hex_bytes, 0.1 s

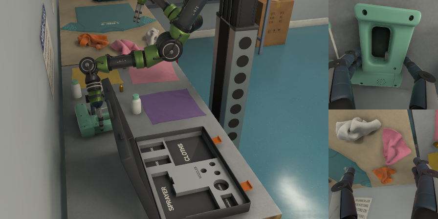R -155 640 2017, -24 94 24, -15 21 -97, 126, tips 0 -75 146, 12 74 147, -12 74 147. L -286 840 1170, 0 100 0, 37 0 -93, 90, tips 0 53 148, 12 -54 149, -12 -54 149. Base. Camera 884, 0 56 83, 100 0 0

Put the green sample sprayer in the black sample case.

8008008008008008000008008008008008008008008008008008008008008008001FE8008317F78007E07F68007DF7F6800800800
